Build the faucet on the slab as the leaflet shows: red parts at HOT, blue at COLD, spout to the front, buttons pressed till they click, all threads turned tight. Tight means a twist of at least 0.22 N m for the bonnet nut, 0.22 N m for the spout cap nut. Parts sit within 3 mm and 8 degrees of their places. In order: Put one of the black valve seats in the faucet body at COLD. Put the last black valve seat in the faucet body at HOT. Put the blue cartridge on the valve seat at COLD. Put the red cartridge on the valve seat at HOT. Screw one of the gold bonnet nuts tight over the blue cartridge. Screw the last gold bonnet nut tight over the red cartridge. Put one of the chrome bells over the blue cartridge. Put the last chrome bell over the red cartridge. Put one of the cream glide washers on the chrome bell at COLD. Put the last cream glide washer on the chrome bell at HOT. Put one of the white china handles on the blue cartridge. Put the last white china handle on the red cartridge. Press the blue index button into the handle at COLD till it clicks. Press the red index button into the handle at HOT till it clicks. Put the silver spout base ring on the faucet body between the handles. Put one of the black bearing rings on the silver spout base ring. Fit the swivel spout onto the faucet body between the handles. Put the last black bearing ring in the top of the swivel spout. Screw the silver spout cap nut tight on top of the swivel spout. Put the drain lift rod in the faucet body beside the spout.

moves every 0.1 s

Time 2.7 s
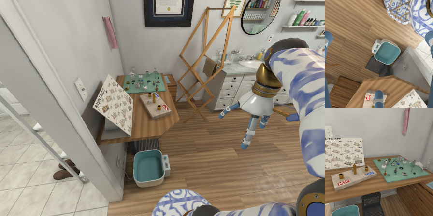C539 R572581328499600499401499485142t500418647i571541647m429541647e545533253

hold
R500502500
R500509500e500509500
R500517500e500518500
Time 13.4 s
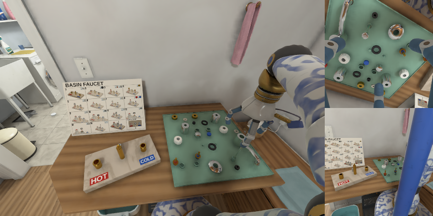C539 R574584326499600500400499493106t500436647i551530647m448530647e546533251

R505508495501508500500t500508500i491495500m509494500
R506509494501509500500t500508500i490494499m510494500
R506510494501510500500t500508499i490494495m510494495
R506510494501511500500t500508500i490494491m510494491
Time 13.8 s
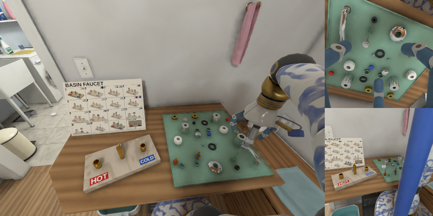C539 R577589324499600501400499507079t500447647i538522646m461522646e546533248

R506510493501512500500t500508500i489494487m511494487
R506511494501512500500t500510495i490494490m510494490
R505511495501512500500t500512491i490495494m510495494
R505511495501512501500t500512488i491495498m509495498
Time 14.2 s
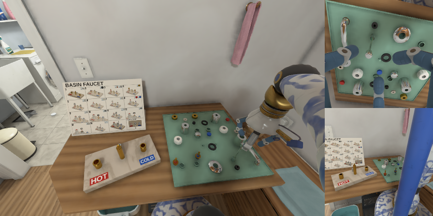C539 R579593322499600503403499523054t500458644i527515634m473515634e545534246

R504511495501512501500t500512490i490494499m510495499
R504511497501512500500t500509494i496497500m505497500
R503512497501512500500t500507498i496497500m505497500
R503512497501512501500t500505500i498499500
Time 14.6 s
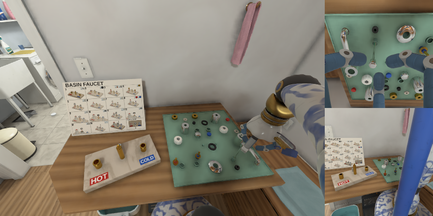C539 R581599320499600504409497542029t500473633i518510632m483510633e544534244

R502511497501511501500t500505500m502499500
R502511498501511500500t500504500
R502512498502512500500
R502512498502512501500t500504498i495497497m505497497
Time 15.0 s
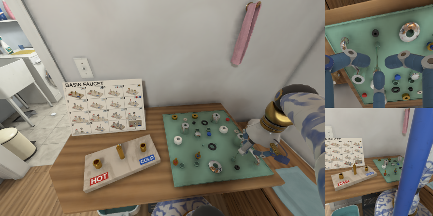C539 R582604319499600506418495557023t500478633i516509632m484509633e543534244

R501512498501512501500t500502500i499500500m500500499
R501513499501512501500t500502499i498499499m502499498
R501513499501512501500t500506497i494496496m506496496
R501514498501512501500t500501500i500500501m499500501
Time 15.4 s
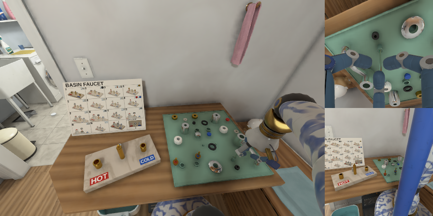C539 R583608319499600509430492571015t500481631i513507631m489507628e542534243

R501518499500511501500t500503499i497498498m502499501
R500522498498510502500t500499502i505503503m492504508
R500526498497510503500m490504510
R499530499496509504500m488503512
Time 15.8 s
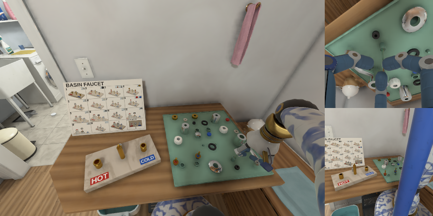C539 R584610319501599515443488581015t500483632i514508631m492510624e541535241

R501500502499498500500t500499501m488503514
Rm486499515
Rm493497507
Rm502497497
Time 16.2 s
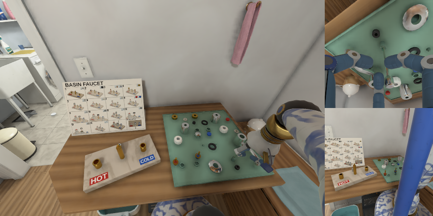C539 R584609318501599516441487580024t500482633i515509632m479512638e541535240

Rm505498495
Rm505499495
hold
Rm502500499
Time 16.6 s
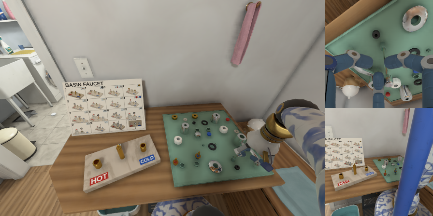C539 R583609318501599514441489580021t500482633i515509632m483509633e541535241

hold
hold
hold
hold
hold
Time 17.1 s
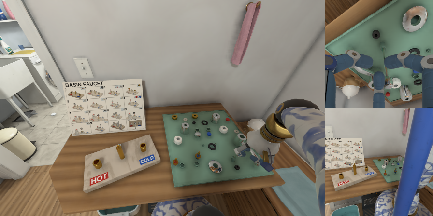C539 R583609318501599514441489580021t500482633i515509632m484509633e541535241

Re495497504
Re491496507
Rt500499500i501501500m499500500e490498506
R499502496501504499500
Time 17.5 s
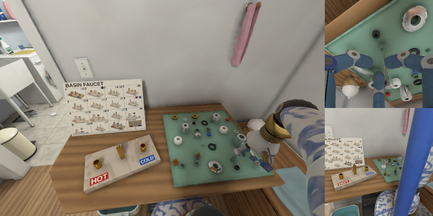C539 R583610318501599514441489580021t500482633i516509632m484509633e538534243

R498504490503510497500
R497506487504513496500
R498507487504513496500
R498511492503511497500
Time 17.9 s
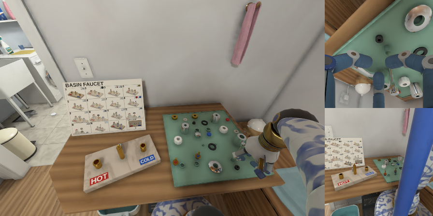C539 R583612314508598519455487588023t500481633i516510632m483509633e533536235

R499515497502507498500
R499520503501504499500
R499524506
R500522507
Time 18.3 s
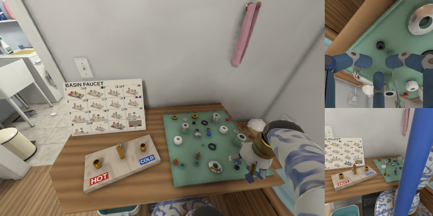C539 R582620314511597520461486591023t500481633i516510632m483509633e533536236

R500518506
R500510503
hold
hold
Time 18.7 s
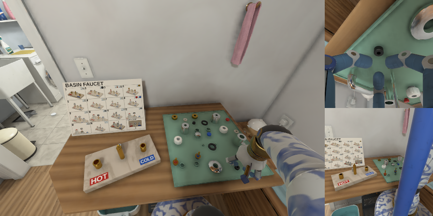C539 R582625316511597520461486591023t500481633i516510632m483509633e534535240

R500505501
R501511502
R501515503501500499500
R501515503
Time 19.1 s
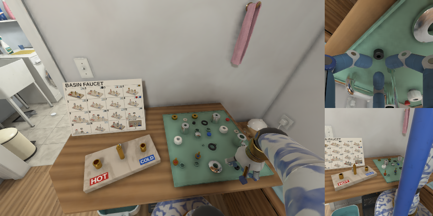C539 R583630316512597520461486591023t500481633i516510632m483509633e534534242

R502514502
R502512502
R501509502
R501506502
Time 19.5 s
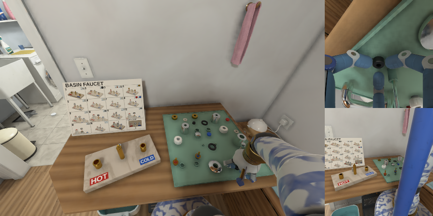C539 R583635317512597521461486591023t500481633i516510632m483509633e536533246

R501503501
hold
hold
R500500500t500503500i498499500m503499500
Rt500505500i496497500m505498500
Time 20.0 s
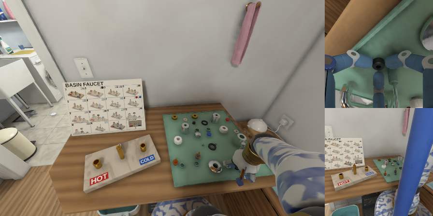C539 R584636318512597521461486591022t500481633i516510632m484509633e536533247

Rt500505500
Rt500505500i496497500m504497500
Rt500504500i496498500m500499500
Rt500501499i498499499m503498498
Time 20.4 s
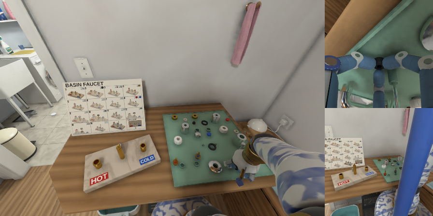C539 R584636318512597521461486591014t500486633i513507633m487508634e536533247

Rt500502497i495497496m506496495
hold
Rm506497496
Ri495498497
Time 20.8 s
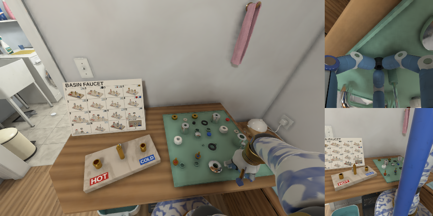C539 R584636318512597521461486591014t500485632i513507633m487507633e536533247

hold
Rm506497496
hold
Rt500503498i494498496
Re493498506
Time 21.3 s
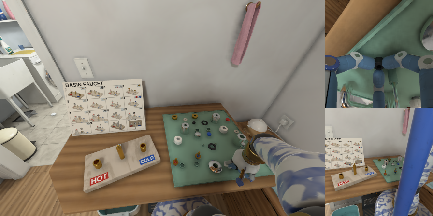C539 R584636318512597521461486591014t500485632i513507633m487507633e536533247

Re487497511
Re486498512
Re487498512
Re488498511
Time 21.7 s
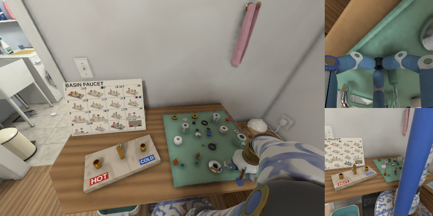C539 R584636318512597521461485591014t500485632i513507633m487507633e531532252

Re489499511
Re489500511
Re489500511
Re489500511
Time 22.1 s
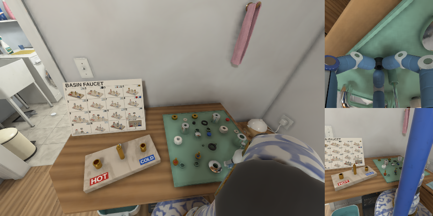C539 R584636318512597521461485591014t500485632i513507633m487507633e526532257

Re489500511
Re489500512
R500498499e489501510
R499494498m507497495e489501504
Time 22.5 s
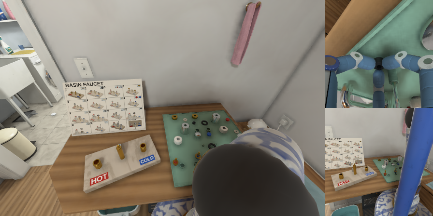C539 R584635318512597521461485591014t500485632i513507633m487507633e521532261

R498488496e487502498
R496481494
R493476490
R489476484
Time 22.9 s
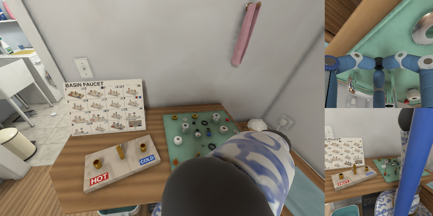C539 R581627314512597521461485591014t500485632i513507633m487508633e513534259

R486480480
R488485482
R492490488
R496495494
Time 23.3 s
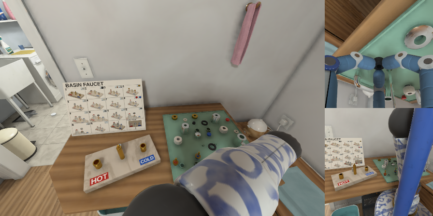C539 R577621308512597522461485591014t500485632i513507633m487508633e503538253

hold
hold
R499499501
R494495505499500500500
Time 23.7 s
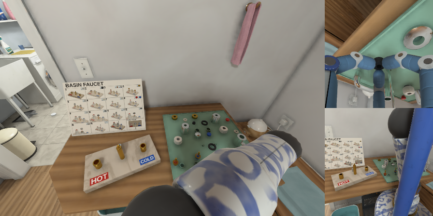C539 R577621308512597521461485591014t500485632i513507633m487508633e502539253

R487492510e490505500
R473491518500501501500e482509500
R461491526e480510497
R452492530499501501500e481511494
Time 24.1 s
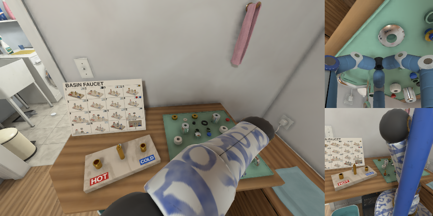C539 R566617315512597520462486591014t500485632i513507632m487508633e495542252

R449494530499501502500e484511493
R446496529500501503500e486510494
R445496527500501503500e487509494
R444496524500501503500e488509495
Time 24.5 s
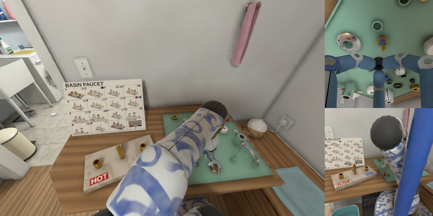C539 R540615328511598517465488593014t500485632i513507632m487508633e488547250

R443496522499501503500e489508496
R442497519499501503500e489508497
R441497517500501503500e489509497
R440496514500501503500e489509498
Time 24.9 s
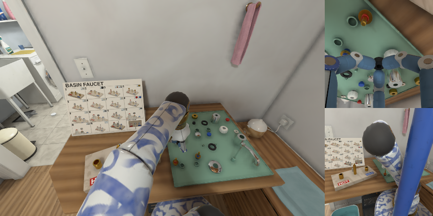C539 R515614335510598515467489594014t500485632i513507632m487508633e482551248

R440496512499501503500e489510499
R440498509499501503500t500502499i493499495e489510500
R441499506e489511500
R447501504500501502500e490510500
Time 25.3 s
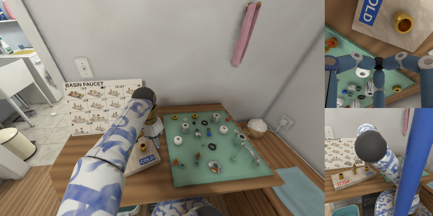C539 R492613338509599514469490594014t500485632i512507632m487507633e477556248

R457503502500501502500e492508501
R472507501e494506500
R486509500500500502500e496504500
R495506500
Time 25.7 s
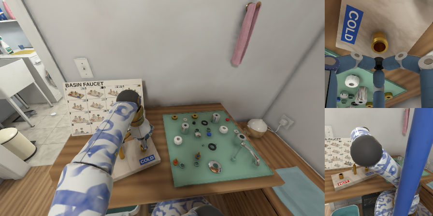C539 R479616338507599513470490595014t500485632i512507632m487507633e473560248

Ri494498497
hold
hold
R498503499
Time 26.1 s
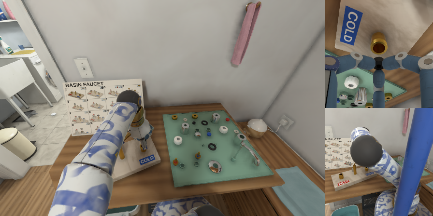C539 R479616338507599513470489595014t500485632i512507632m487507633e473560248

R496507497499500500500t500502499i495498497m506497496
R495508497t500501500i496499498m505498497
R496507497499500501500
hold
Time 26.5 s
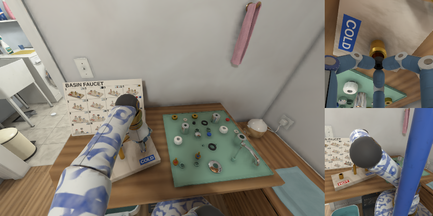C539 R477619336506599512470491595014t500485633i512508632m488507633e473561248

Rt500502499i497498498
R500500500
hold
hold
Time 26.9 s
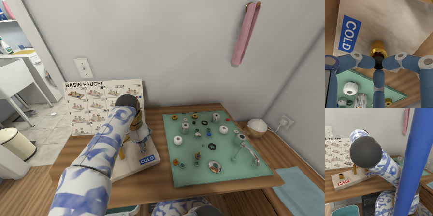C539 R477620336506599512470491595013t500485633i512507632m488507632e473560248

R500503500499500499500
R500506501499500498500
R500507501
R500506500
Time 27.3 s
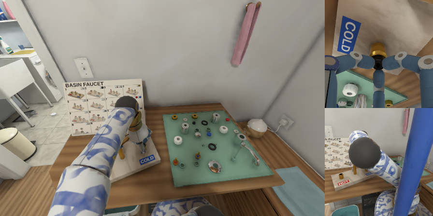C539 R477622336508599511470492595014t500484634i513507632m488507632e472561248

R500505500t500503498
Rt500504497i496498498
Rt500505496
Rt500506496i495498497
hold
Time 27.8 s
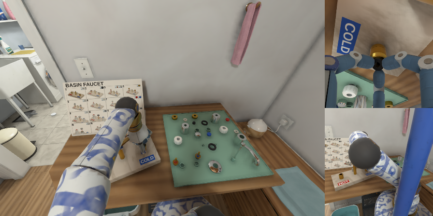C539 R477622336508599511470492595014t500484634i513507632m489507631e472561248

R501498501t500505496m503498499
R501496501
R500494500
R500493500t500505496i496496497
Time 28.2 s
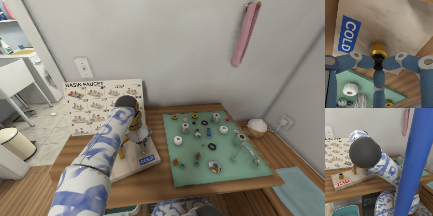C539 R477621336508599511470492595014t500484633i512508632m488507632e472561248

R500493500
R500494500
R500496500
hold
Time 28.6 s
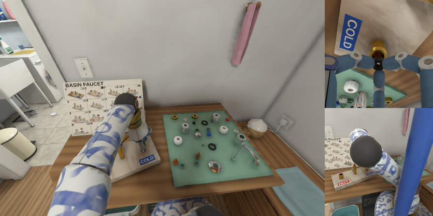C539 R477619337508599511470492595014t500484633i512508632m488507632e473560248

Ri497495497m503497498
hold
R501500499
R503500493497500502500
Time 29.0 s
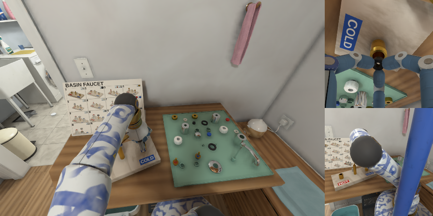C539 R477619336507599510470492595014t500484633i513507632m489507632e473560248

R505500487494500505500e506493499
R507501482492500506500
R508503480492500506500
R508510483495500504500
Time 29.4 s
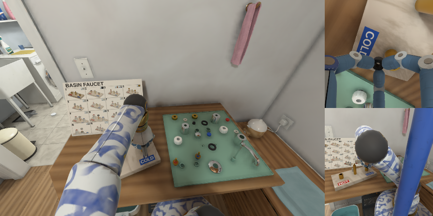C539 R479619329500600501470499595014t500484633i513507632m488507632e477556247

R505517487
R502519493
R501518497e495506500
R500514500t500506496i497496498m502497499
